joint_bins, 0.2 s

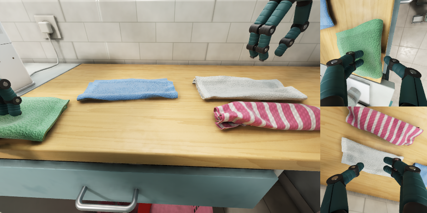R joints 93 64 -78 91 97 -85 -63, 514 -243 1004, 6 0 -100, -33 94 -2, 45, tips 0 -31 145, 12 31 147, -12 31 147. L joints 108 84 -120 137 -118 54 -99, 372 281 915, 32 3 -95, -95 5 -32, 46, tips 0 33 145, 12 -31 146, -12 -31 146. Torso joints 486. Base. Head 0 33. Camera 197 0 1063, 84 0 -54, 0 -100 0

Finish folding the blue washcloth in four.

128 128 128 128 128 128 128 91 128 128 128 128 128 128 128 128 128 130 127 128 124 141 128 119 96 128 128 128 128 129 128 128 128 128 128 128 128 128 128 128
